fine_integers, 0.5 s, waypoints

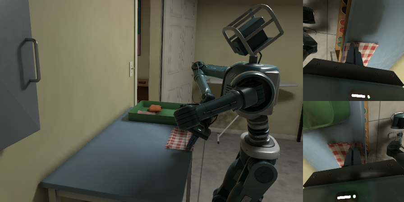R 311 -139 24, 40 2 -92, -92 -4 -40, 3. L 300 123 24, 42 2 -91, 91 4 42, 2. Base. Camera 209 1343 561, 23 -94 -25, -97 -24 2
31131,-13949,2355,-20383,19434,-3968,267,29994,12257,2384,19454,20280,4448,231,0,0,0

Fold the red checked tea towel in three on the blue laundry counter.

32515,-13929,6633,-21111,20123,-2943,534,31300,12337,6713,20179,21016,3318,29,8,1,0
